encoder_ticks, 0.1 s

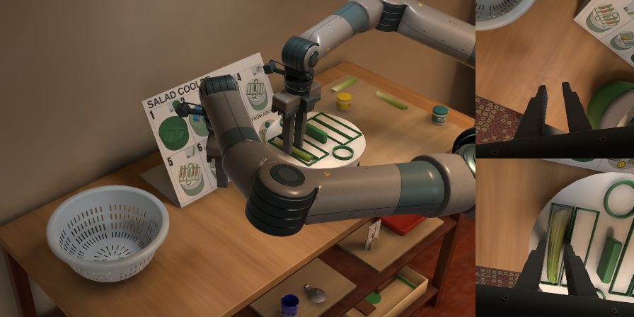R joints 104 -1 -94 87 -77 86 -84, 558 139 190, 1 0 -100, -14 -99 0, 30. L joints 118 64 -111 106 107 -79 70, 594 376 216, 10 -18 -98, 50 -84 21, 26. Torso joints 675. Base. Camera -174 1349 1172, 48 -65 -59, -79 -61 2
3230,2031,976,3038,1168,3030,1091,30,3396,2777,783,3250,3262,1144,2841,26,675,0,0,2048

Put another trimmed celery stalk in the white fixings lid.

3231,2031,977,3036,1169,3031,1090,37,3396,2777,783,3250,3262,1144,2841,26,675,0,0,2048
